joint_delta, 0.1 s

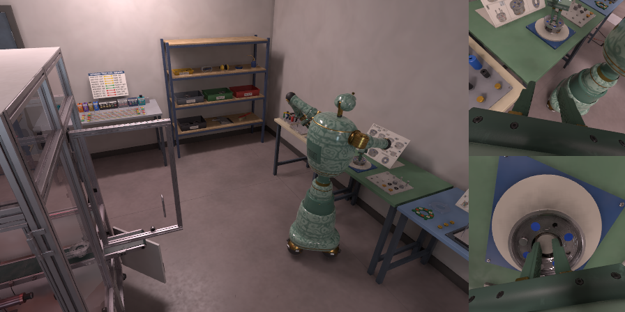R joints 78 1 -102 75 -129 88 -71, 433 39 912, 0 0 -100, 85 53 0, 19. L joints 47 128 -93 115 -28 65 -144, 184 463 1078, 38 -66 -65, -86 -51 0, 40. Torso joints 419. Base. Camera -1528 -1557 2198, 35 80 -49, 92 -40 0

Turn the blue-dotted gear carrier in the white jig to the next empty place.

R497498500494499498503521 L500499500499500500500500 B500500500
